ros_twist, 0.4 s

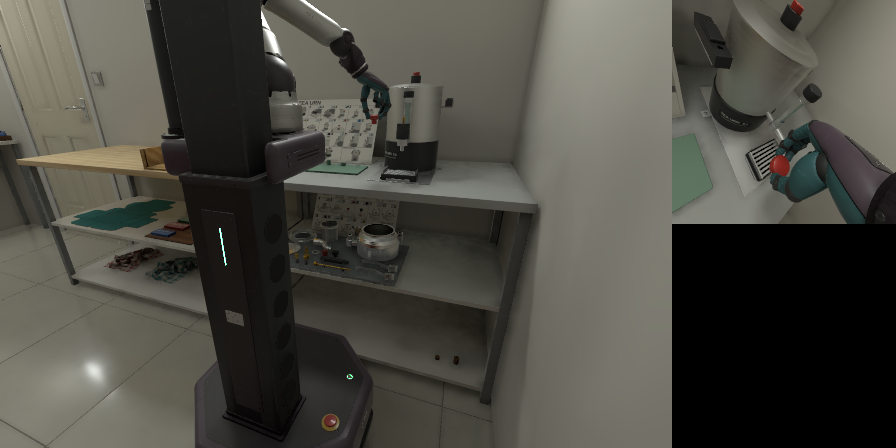R 479 -132 995, 0 0 -100, 54 -84 0, 23, tips 15 26 124, 23 64 125, 6 65 125, -10 42 56, -22 42 51. Base. Camera -598 -419 1044, 86 35 -37, 37 -93 -2

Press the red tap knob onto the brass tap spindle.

twist: {linear: {x: 0.029, y: -0.177, z: 0.076}, angular: {x: -0.01, y: 0.00, z: -0.07}}
gripper: {position: 0.009}
thumb: {thumb_x: 0.000, thumb_y: 0.000, thumb_z: 0.000}
index: {index_x: 0.000, index_y: 0.000, index_z: 0.000}
middle: {middle_x: 0.000, middle_y: 0.000, middle_z: 0.000}
ring: {ring_x: 0.000, ring_y: 0.000, ring_z: 0.000}
little: {little_x: 0.000, little_y: 0.000, little_z: 0.000}
cmd_vel: {linear: {x: 0.000, y: 0.000}, angular: {z: 0.000}}
